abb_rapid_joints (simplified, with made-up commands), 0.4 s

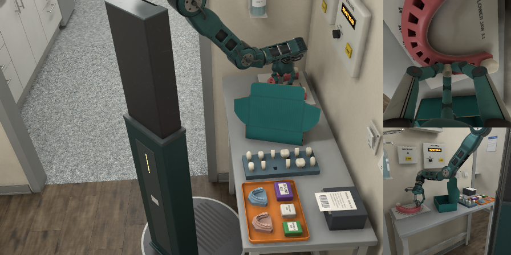R joints 17 31 57 39 -95 75, 541 -65 63, 6 -1 -100, -3 -100 0, 16, tips 0 -15 152, 15 9 152, -14 8 152. Torso joints 818. Base. Camera -744 -1003 1135, 48 61 -63, 74 -67 -7
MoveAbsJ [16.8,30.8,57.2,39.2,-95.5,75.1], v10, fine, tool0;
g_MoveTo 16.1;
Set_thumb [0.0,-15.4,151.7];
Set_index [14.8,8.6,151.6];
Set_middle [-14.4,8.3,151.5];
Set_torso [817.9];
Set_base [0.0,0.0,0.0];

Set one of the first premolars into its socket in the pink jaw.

MoveAbsJ [16.8,30.8,57.1,39.2,-95.3,75.1], v10, fine, tool0;
g_MoveTo 20.6;
Set_thumb [0.0,-17.1,151.8];
Set_index [16.5,10.0,151.7];
Set_middle [-15.9,9.6,151.7];
Set_base [-0.3,0.0,0.0];
